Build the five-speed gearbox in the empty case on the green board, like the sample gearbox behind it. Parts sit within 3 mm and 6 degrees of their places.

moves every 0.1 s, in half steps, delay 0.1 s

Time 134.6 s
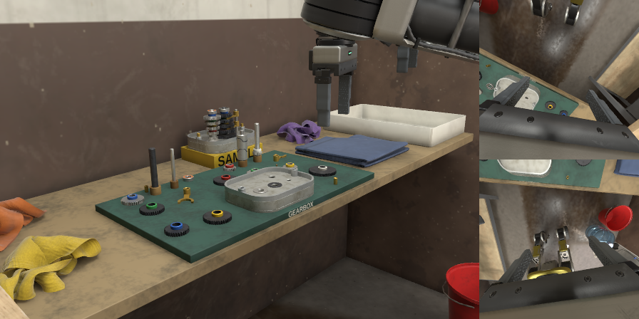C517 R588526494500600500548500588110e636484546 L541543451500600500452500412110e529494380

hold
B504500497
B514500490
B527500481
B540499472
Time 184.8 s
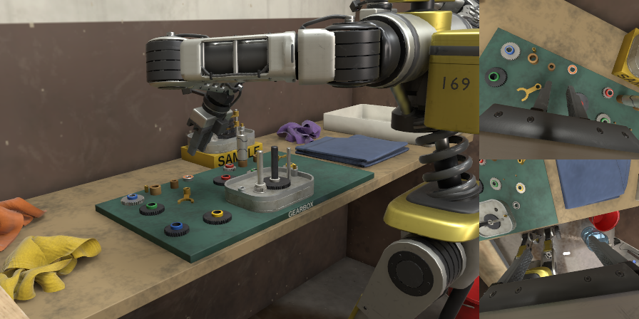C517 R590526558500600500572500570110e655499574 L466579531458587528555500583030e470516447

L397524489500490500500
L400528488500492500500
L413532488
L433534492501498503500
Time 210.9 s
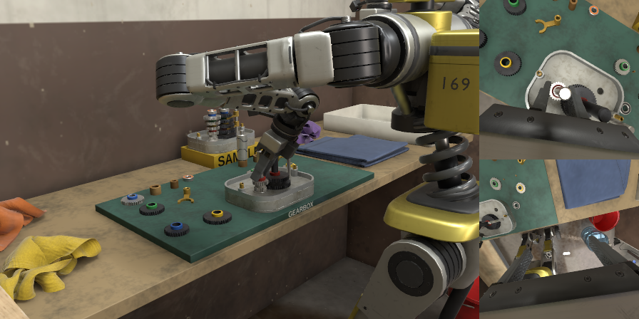C517 R590526558500600500572500570110e656498574 L508588505457587524548500588032e472524454

L500448500e497466501
L500428500
L500422500
L498432499
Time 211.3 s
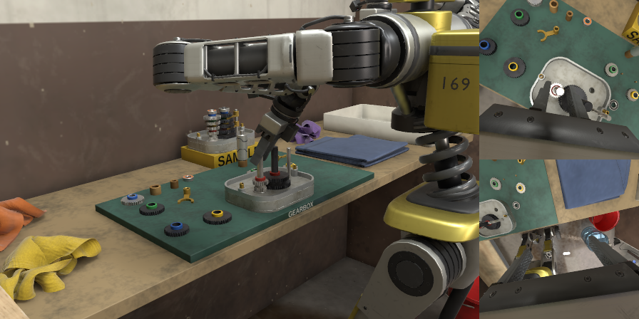C517 R590526558500600500572500570110e656498574 L508576505457587524548500588032e471518454

L486454503499498502503
L463476512
L441500520500496500500
L422518526500494500500
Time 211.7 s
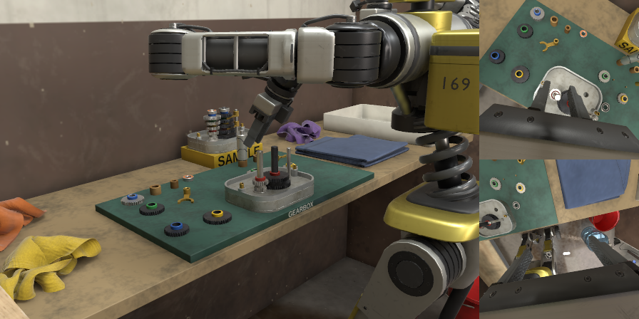C517 R590526558500600500572500570110e656498574 L503567506456587524547500588035e470512451

L413532527500490500500e492508465
L408538527502488501500e495506474
Re500500500 L410542528502486501500e496514481
L413544527500488500500
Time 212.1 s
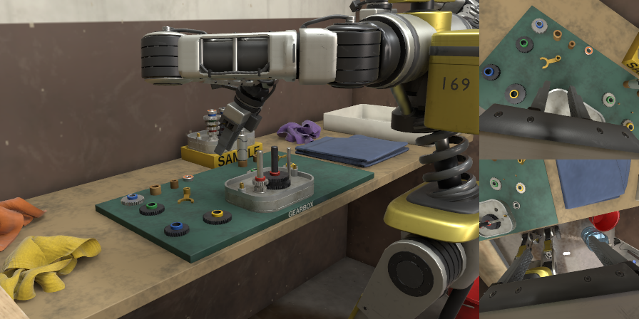C517 R590526558500600500572500570110e656498574 L484574512454587520540500592035e469514443

L415546527500488500500
L417548526500490500500
L429548522502492501500
L449546515
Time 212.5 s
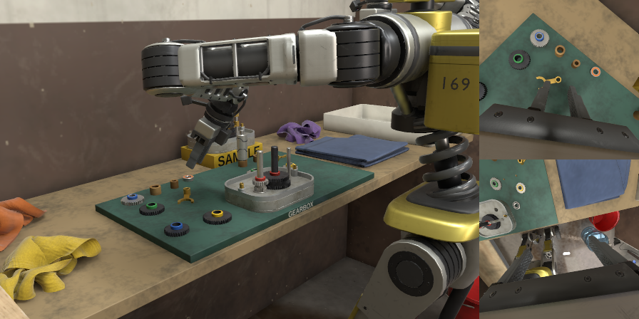C517 R590526558500600500572500570110e656498574 L466584518453587516533500595035e469518443

L470536510
L490522505500500500500
L499510502
hold
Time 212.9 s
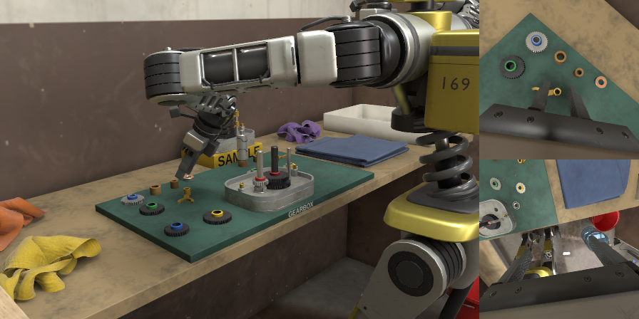C517 R590526558500600500572500570110e656498574 L461591520453587516531500595035e469522444

hold
hold
L502514501500502500500
L502528501
L502540501500502500500e503514508
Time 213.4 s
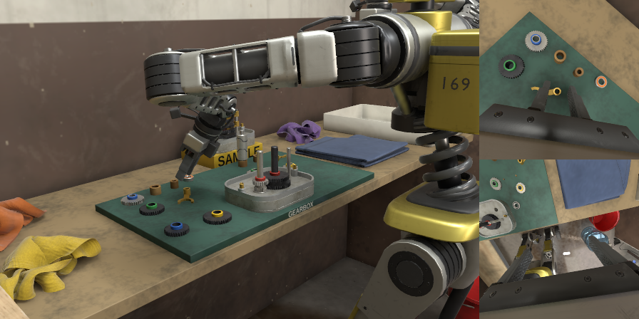C517 R590526558500600500572500570110e656498574 L461592520453587516532500595035e469523444

L504542501500502500500e503512508
L502532501
L502518501
L500508500
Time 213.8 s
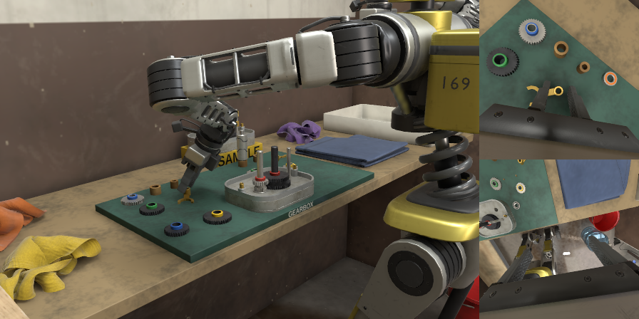C517 R590526558500600500572500570110e656498574 L462600520453587517533500594035e470525446

hold
L500500500
hold
L500500500500500500465
hold
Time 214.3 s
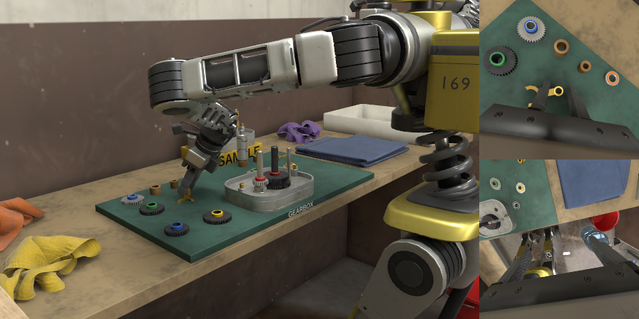C517 R590526558500600500572500570110e656498574 L462601520453587517533500594035e470526446

hold
hold
L500496500
L500482500
L503462499500502500500
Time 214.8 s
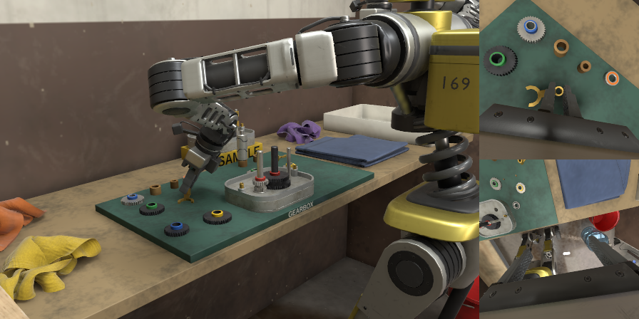C517 R590526558500600500572500570110e656498574 L462600520453587516533500594016e470526446

L517440500500506500500
L531424503500512500500
L554422505500522500500
L573428506500530500500
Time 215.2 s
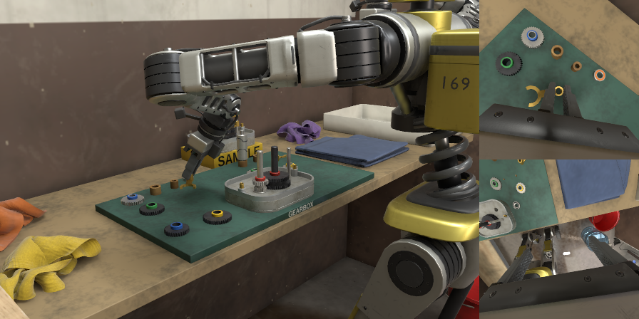C517 R590526558500600500572500570110e656498574 L465589520454587519537500593016e469521444

L581442505500536500500e498466499
L581454505500538500500
L580464505500538500500
L580470505500538500500
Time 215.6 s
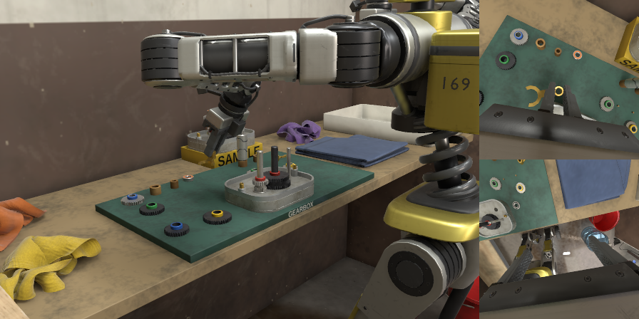C517 R590526558500600500572500570110e656498574 L481576521460586530559500581016e469514443

L581474505498538499500
L585476507498538499500
L591476507500538500500
L596476507500538500500e509482538
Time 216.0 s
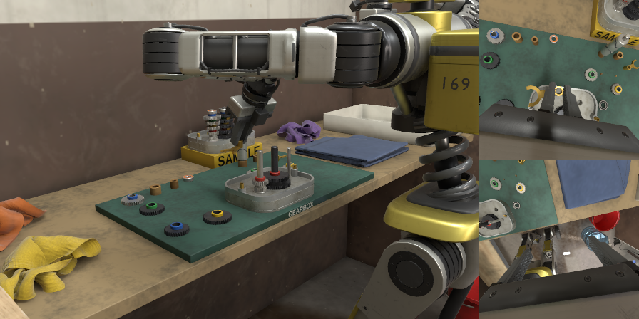C517 R590526558500600500572500570110e656498574 L499570522469587539579500561016e469512446

L600478506500534500500e516482553
L600484506500526500500e519488563
L584496504500516500500e522496562
L559508503501508498500
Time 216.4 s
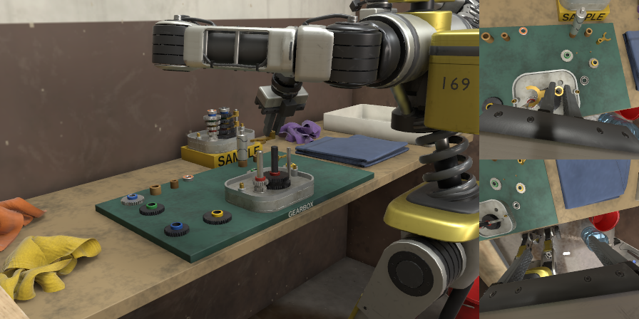C517 R590526558500600500572500570110e656498574 L519565523479586546591501540016e472509457

L529510502
L510506502
hold
L500502500
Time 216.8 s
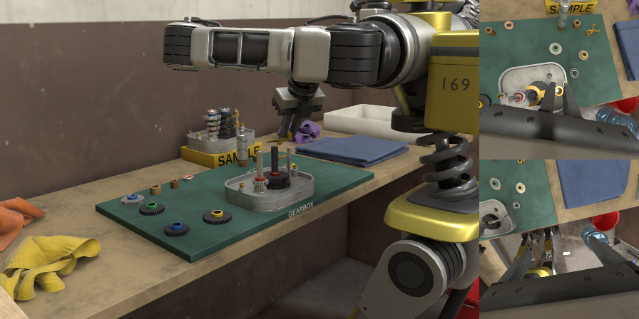C517 R590526558500600500572500570110e656498574 L528567524482586547593500537016e475510463

hold
hold
L500510500
L501520498
L501526498499502502500
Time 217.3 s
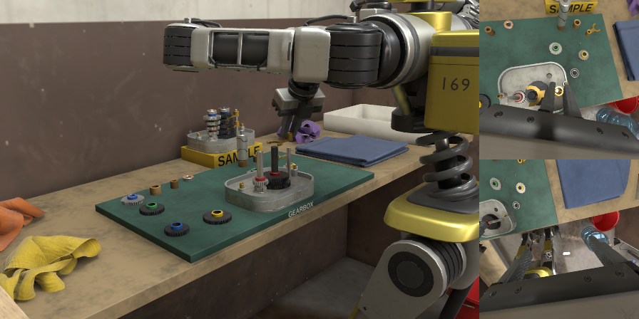C517 R590526558500600500572500570110e656498574 L528568524482586547593500537016e475510464

L500528500
L500532500500500500500
L500536500
L500546500
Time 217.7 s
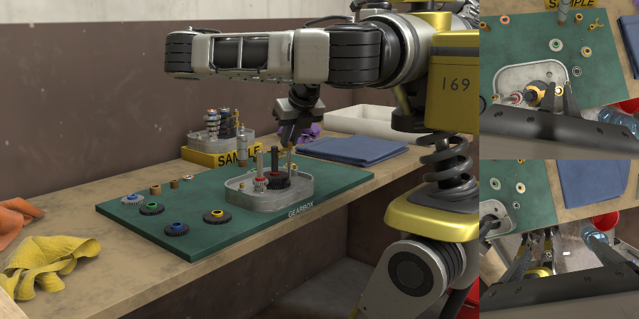C517 R590526558500600500572500570110e656498574 L528574524481586547593500537016e475514464

L499550502e503526503
L500540500
L500526500
L500518500
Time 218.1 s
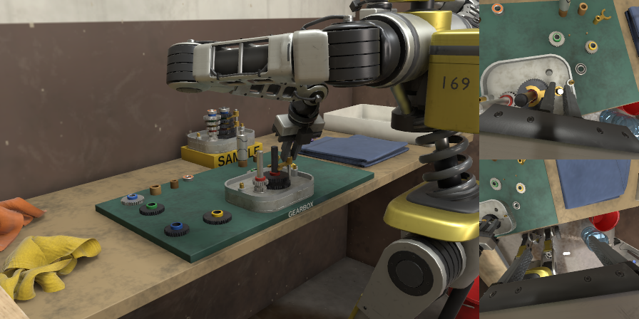C517 R590526558500600500572500570110e656498574 L528583524481586547593500537016e476520465

L498516499
hold
hold
hold
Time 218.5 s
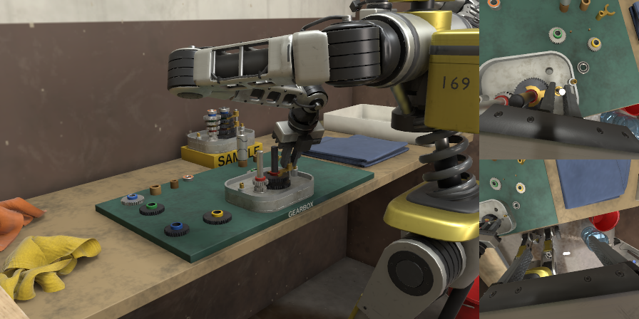C517 R590526558500600500572500570110e656498574 L527587524482586547593500537016e476522464

L498500499500500500510
hold
L500500500
hold
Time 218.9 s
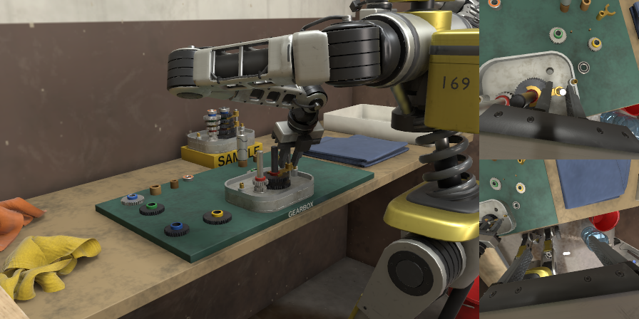C517 R590526558500600500572500570110e656498574 L527587524482586547593500537026e476522464

hold
L500484500
L500466500
L500446500
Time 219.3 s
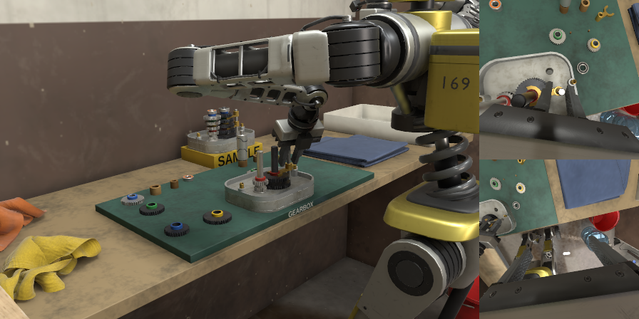C517 R590526558500600500572500570110e656498574 L527584524481586547593500537026e476521464

L500432500e496452499
L496432499
L493440495500496500514
L472452483500488500500
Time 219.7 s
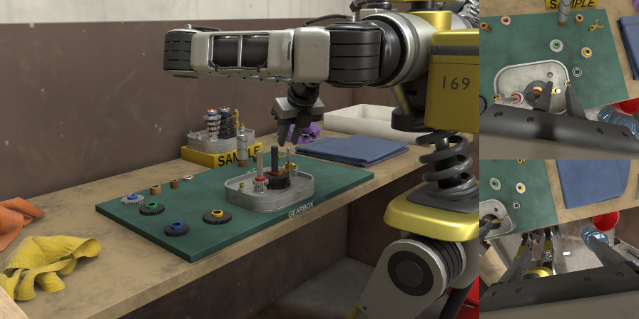C517 R590526558500600500572500570110e656498574 L527571523481586547593500537031e475513463

L449464470500480500500
L437486463500472500500
L435506462498468499500
L441516465498464499500e488504459
